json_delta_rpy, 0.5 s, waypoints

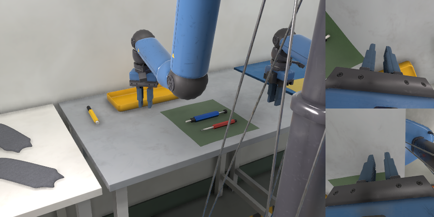R 248 -252 72, 0 0 -100, -100 3 0, 24. L 451 171 75, 0 -1 -100, 65 76 -1, 23. Base. Camera -506 643 574, 78 -44 -44, -49 -87 0

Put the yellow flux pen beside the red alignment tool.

{"right": {"position": {"x": -0.1, "y": -0.1, "z": 0.2}}, "left": {"position": {"x": 111.7, "y": 152.0, "z": 0.3}, "rotation": {"roll": 0.2, "pitch": -0.2, "yaw": 34.8}}, "base": {"forward": 0.2, "left": 0.1, "turn_left": 0.0}}
